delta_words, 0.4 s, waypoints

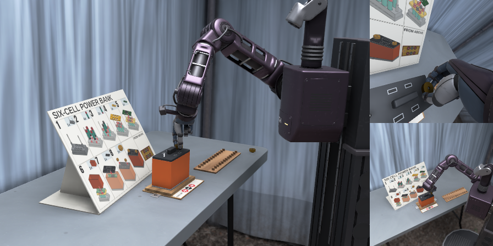R -8 382 1296, 0 100 0, -16 0 99, 18, tips 12 24 104, 20 55 105, 5 54 105, -8 34 48, -18 35 44. Base. Camera 505, 1 23 97, 100 -3 0

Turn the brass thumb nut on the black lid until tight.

R right 0 cw 1 open 9t500495500i500505500m500505500r500500500l500499500
